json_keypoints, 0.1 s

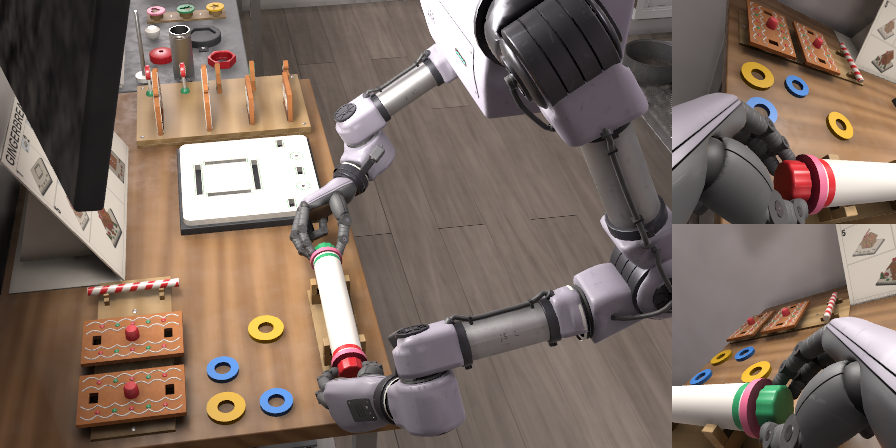R 205 -180 916, 9 86 -50, 99 -5 10, 31, tips 15 24 124, 23 71 125, 5 70 125, -12 41 58, -27 39 53. L 227 104 916, -23 -84 -49, -94 7 33, 31, tips 15 -24 124, 23 -71 125, 5 -70 125, -12 -41 57, -27 -39 52. Base. Camera 459 1032 1926, -17 -77 -61, -98 22 0
{"right": {"points": [194.0, -283.7, 975.9, 179.8, -179.2, 913.1, 230.5, -181.7, 918.2], "thumb": [15.2, 24.2, 123.9], "index": [22.6, 70.7, 125.1], "middle": [5.0, 69.8, 125.4], "ring": [-11.6, 40.9, 57.5], "little": [-27.4, 38.6, 52.8]}, "left": {"points": [254.5, 205.5, 974.1, 202.9, 106.0, 924.3, 251.0, 102.5, 907.6], "thumb": [15.0, -24.1, 124.0], "index": [22.6, -70.9, 125.3], "middle": [5.0, -69.6, 125.3], "ring": [-11.6, -41.0, 56.9], "little": [-27.4, -38.6, 52.2]}, "base": [0.0, 0.0, 0.000]}

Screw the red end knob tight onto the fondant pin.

{"right": {"points": [208.0, -283.7, 976.4, 187.7, -179.3, 918.0, 223.3, -181.4, 913.0], "thumb": [16.1, 36.6, 120.9], "index": [21.7, 62.7, 123.7], "middle": [5.0, 62.1, 123.2], "ring": [-11.5, 41.3, 56.8], "little": [-27.2, 38.8, 52.4]}, "left": {"points": [237.9, 207.3, 976.7, 207.0, 106.2, 917.0, 243.3, 103.5, 913.8], "thumb": [15.6, -36.9, 121.3], "index": [21.6, -63.2, 123.5], "middle": [5.0, -63.7, 123.3], "ring": [-11.6, -42.1, 56.0], "little": [-27.3, -39.3, 51.0]}}
